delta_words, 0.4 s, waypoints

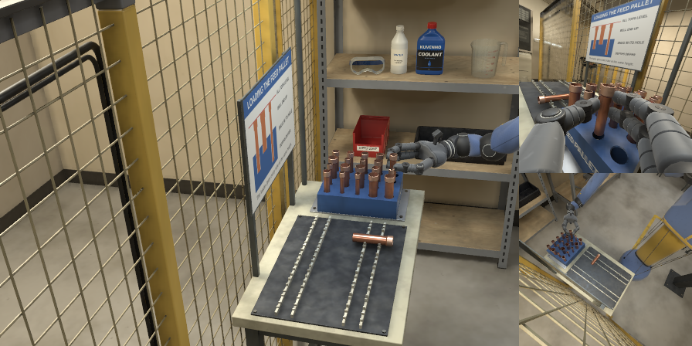R 361 851 1662, -91 -1 -41, -41 -13 90, 14, tips 0 -19 176, 15 20 178, -15 14 178. Base. Camera 976, -3 46 89, 100 7 0

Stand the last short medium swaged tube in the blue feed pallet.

R down 14 away 1 tipaway 0 close 13t500518492i500484494m500483493 B500500500
